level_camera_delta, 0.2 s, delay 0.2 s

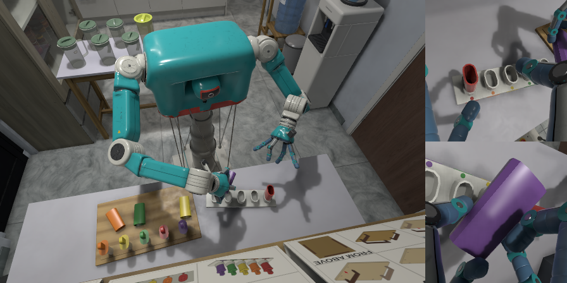R 57 792 350, 46 84 30, 85 -32 -40, 39, tips 0 -38 124, 19 0 91, 0 15 125, -19 0 91. L 229 731 430, -35 59 -72, -67 -70 -24, 54, tips 0 34 123, 93 0 112, 0 -34 123, -93 0 112. Base. Camera 1732, 0 82 57, 100 0 0

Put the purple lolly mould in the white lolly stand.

R539490500522527498485t500503499i500500500m500497499r500500500 L496486513497496517501t500500500i504500496m500500500r496500496
